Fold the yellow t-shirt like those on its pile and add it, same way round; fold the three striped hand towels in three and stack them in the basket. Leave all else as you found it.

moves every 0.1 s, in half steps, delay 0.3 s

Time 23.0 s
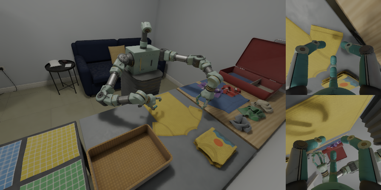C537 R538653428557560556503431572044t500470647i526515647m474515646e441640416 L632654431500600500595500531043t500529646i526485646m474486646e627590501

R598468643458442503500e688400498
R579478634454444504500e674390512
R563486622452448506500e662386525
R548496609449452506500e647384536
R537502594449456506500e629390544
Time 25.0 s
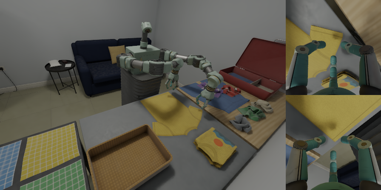C537 R577651484500600501427500569044t500470647i526515647m474515646e528583434 L633654431500600500595500531043t500529646i526485646m474486646e627590501

hold
hold
R494498500
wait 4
R496514502 L496508502
R495528506 L496520502
R493544507 L496532502
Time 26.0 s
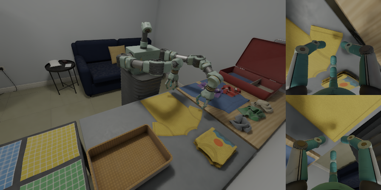C537 R577651483500600500427500569044t500470647i526515647m474515646e528582434 L633654431500600500595500531043t500529646i526485646m474486646e627590501

R495548509 L496538502
R495550509 L496540502
R495550509 L496540502
R494550510 L496538502
R492548509 L496536502
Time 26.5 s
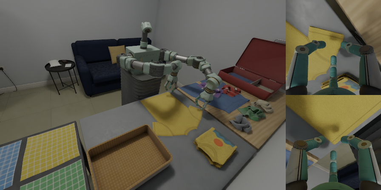C537 R576657484500600500427500569044t500470647i526515647m474515646e529586434 L633659431500600500595500531043t500529646i526485646m474486646e628592501

R493534507 L496526502499500499500
hold
hold
hold
hold
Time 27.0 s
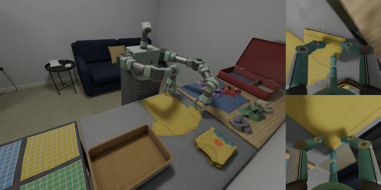C537 R576666486500600500427500569044t500470647i526515647m474515646e530593435 L632666431500600500595500531043t500529646i526485646m474486646e628597501

hold
hold
L496496502
L494496500
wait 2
R497500500
R497502500 L497500500
R497504500 L497504500
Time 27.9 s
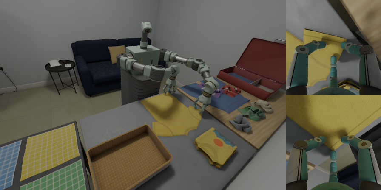C537 R575667486500600500427500569044t500470647i526515647m474515646e530593435 L632667431500600500595500531043t500529646i526485646m474486646e628598501

R497506500 L497506500
R499506501 L496506502
R499506501 L497506503
R499506501 L497506503
R497506500 L499506501
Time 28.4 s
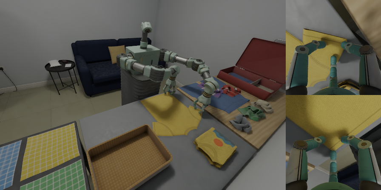C537 R575668486500600500427500569044t500470647i526515647m474515646e530594435 L632668431500600500595500531043t500529646i526485646m474486646e628598501

R497506500 L497506500
R497506500 L497508500
R497506500 L496508502
L496508502
Rt500501500 Lt500501501m499499501
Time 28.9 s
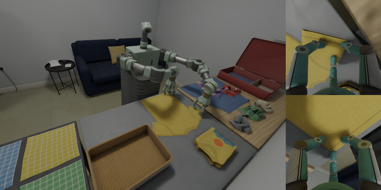C537 R576669486500600500427500569044t500470647i526515647m474515646e530595435 L632669431500600500595500531043t500529646i526485646m474486646e628599501

L499506501i500499501
R499502499i500501501m499501501 Lm499498501
hold
R497504500
R497504500 Li500498501m499498501
hold
Lt500502501
Lm499498501
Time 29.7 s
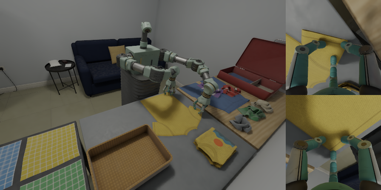C537 R575669486500600500427500569043t500470647i526515647m474515646e530595435 L632669431500600499595500531043t500529647i526485647m475485647e628599501

hold
Lm498497501
Rt500505500i496498500m504498500 Lt500495500i495502500m504502500
L496506502
Rt500505500 L496504502t500494500
Rt500505500i496498500m504498500 Lt500494500i496503500m504503500
R497502500t500505500i496498500m504498500 Lt500495500i496502500m504502500
Rt500505500i496498500 Lt500495500i496502500m504502500
Rt500506500i496498500m504498500 Lt500495500i496502500m504502500
R497504500i496497500m503498500 L499506501t500495500i496502500m504502500
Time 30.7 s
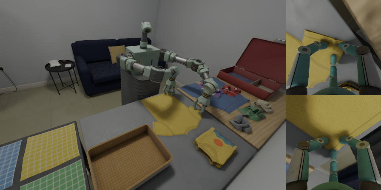C537 R576669486500600500427500569033t500476647i522513646m479513646e530595435 L632669431500600499595500531031t500522647i521488646m479488646e628599501

Rt500506499m503498500 Lt500495500i496503500m504502500
R497504500501498501500t500506499i496497500m503498500 L499504501t500495500i496503500m504502500
Ri496498500m503498500 Lt500495500i496503500m504502500
Rt500505500i496498500m503498500 Lt500495500i496503500m504502500
Rt500504500i496498500m503498500 L499506501t500495500i496503500m504502500
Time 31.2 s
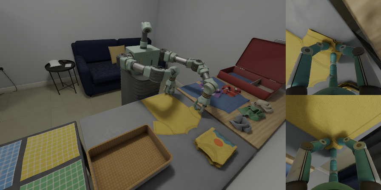C537 R576670486500600500427501569021t500482647i516510646m483510646e530595435 L632669431500600499595500531019t500515646i517490646m485491646e628599501

Rt500505500i497498500m503498500 Lt500495500i496503500m504502500
Rt500499500i497498501m503498501 Lt500495500i499500500m504503500
Rt500499500i496497501m503498501 L499504501t500495500m504503500
Ri496497500m504498500 Lt500494500m505504500
Ri495497500m505497500 Lt500493496i491506496m508506495
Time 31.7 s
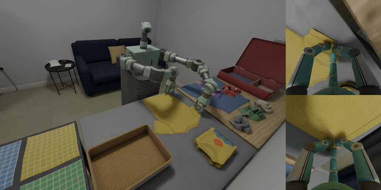C537 R576669486500600500427500568011t500488647i512507646m487508646e530595435 L632669431500600499595500531009t500508647i514492647m489493647e628599501

R497504500i495497500m505497500 Lt500481488i476514485m523515483
Ri497498500m505497500 Lt500471478i465521472m534521469
R497504500t500501499i498499499m502500499 Lt500469477i465520469m536523466
R497504500t500513494i484491490m516492490
Rt500524486i471484476m529485476 L497504503
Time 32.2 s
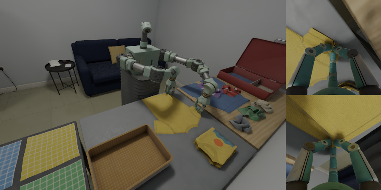C537 R576669486500600500427500568007t500485647i508504648m490504648e530595435 L632669431500600499595500531004t500506647i511494646m491492647e628599501

R497502500t500530480i464480465m536481466 L497506503
hold
R497502500 L497504503
hold
R497504500
L497506503
hold
hold
hold
hold
hold
L497504503
hold
L497506503
hold
hold
hold
hold
L497504503
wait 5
R496498499504500493500 L493490499501500496500
R493492499508500485500 L487476497502500491500
R490488496512502481500 L481460494502500486500
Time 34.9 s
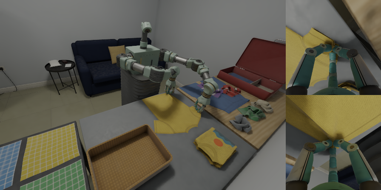C537 R576670486500600500427500568002t500489645i507503646m491503646e530595435 L632669431500600499595500530003t500505647i510494646m491492647e628599501

R489482498514502478500 L478450491502500483500
R488478495514502478500 L478444491502500480500
R490478496513500477500 L478446491503500481500
R488480495511500478500 L475452489502500483500
R487484494513500479500 L471460485500500484500
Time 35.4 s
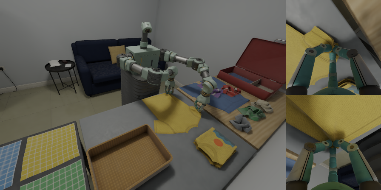C537 R575668485509599506427503569002t500489645i506503646m492503646e526597430 L630665430507600500595493530003t500505647i510494646m491493647e627596500

R485486492512500481500 L466468484499500486500
R485488492512500481500 L465470482501500487500
R485488492512500481500 L465470482501500487500
R484488494512500481500 L465470482501500487500
R484488491512500481500 L466470481501500487500
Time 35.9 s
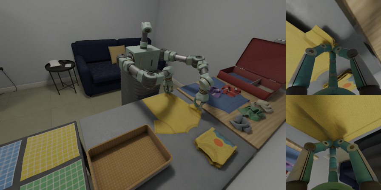C537 R574665484523596514428507569002t500489645i506503646m492503646e517600423 L626657427518598501594483530003t500505647i510494646m491493647e624589497

R484488491512500481500 L463472481499500486500
R484492491510500482500 L462476480500500484500
R483494493512500484500 L458482479500500484500
R481496491512500484500 L456486477500500484500
R481496491513500482500 L455488476500500484500
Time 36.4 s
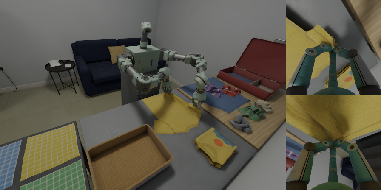C537 R571663483535592521429511570002t500489645i506503646m492503646e508605417 L620652423526597501592475530003t500505647i510494646m491493647e618585492

R481496491512500481500 L455488476500500484500
R481496491512500481500 L455490476500500484500
R482496490512500481500 L455490476500500484500
R482496490510500482500 L457490476499500486500
R487496494508500485500 L468492482
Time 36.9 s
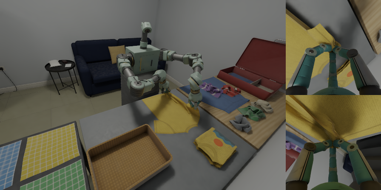C537 R569662481545585528431513571002t500489645i506502646m492503646e498611412 L612649419535593502589466530003t500505647i510494646m491492647e611582486

hold
L493496499
hold
hold
hold
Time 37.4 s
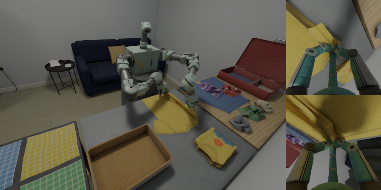C537 R566662479553579532432516572001t500490645i506502646m492503646e488618410 L606648415542591502586459530003t500505647i510494646m491492647e603581480

hold
R503498503 L500498503
L502498504
hold
R500498503
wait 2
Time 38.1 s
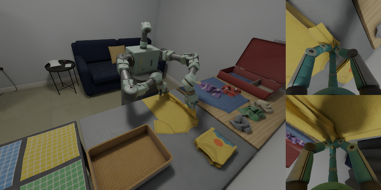C537 R567662479553579532432516572001t500490645i506502646m492503646e488618410 L606648415542591502586459530003t500505647i510494646m491492647e603581480

R494498500501500499500 L488500495500500497500
R489498498 L478504489
R484498494503500497500 L468508482500500494500
R481498494504498496500 L465510480
R481498494502498494500 L465510480500500494500
R481498494502498494500 L465510480500500494500
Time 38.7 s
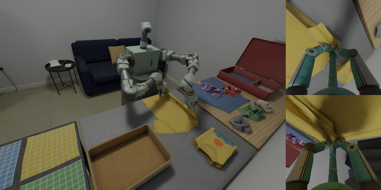C537 R566662479553578533432516572001t500490645i506502646m491503646e487618410 L604649414543590502586459530003t500505647i510494646m491492647e602581479

R481498494502500494500e464506495 L465510480500500494500
R483498493504500496500e463504494 L465512480500500494500
R484500494504500496500 L466516481500500494500
R486502495504500496500 L468522482500500494500
R487506497502500494500 L469528483498500493500
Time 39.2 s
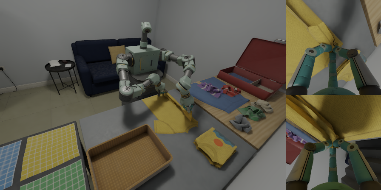C537 R563662477556576534432517572001t500490645i506502646m491503646e481620409 L598651409546589502584456530003t500505647i510494646m491492647e594584475

R487506497502500494500 L469530483498500493500
R487506497502500494500 L469530483498500493500
R487506497504500496500 L469530483498500493500
R487506497504500493500 L471530485500500494500
R489506498 L472530486500500494500
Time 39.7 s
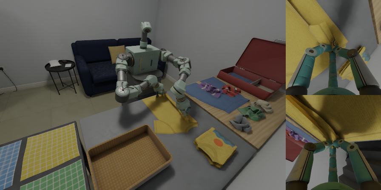C537 R560663476558573536433518572001t500490645i506502646m491503646e475622408 L592656406549587502583452530003t500505647i510494646m491492647e586588470

R491506498 L480520490
hold
R497500503
hold
L500498503
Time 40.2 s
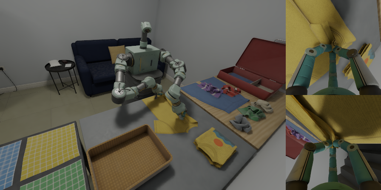C537 R558664475561570537434519573001t500490645i506502646m491503646e469625408 L586662402552585502581449530003t500505647i510494646m491492647e577594467

hold
hold
R505498507501500499500 L507500507500500497500
R510500509 L515504513
R516502512 L522508517500500494500
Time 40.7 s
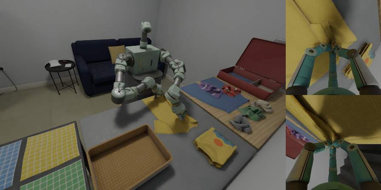C537 R558664475561570537434519573001t500490645i506502646m491503646e469625408 L586662402553585502581449530003t500505647i510494646m491492647e576595466

R518502513 L525510520500500494500
R518502513 L525510520500500494500
R516502512 L524510518
R510500509501500499500 L516506515500500497500
hold
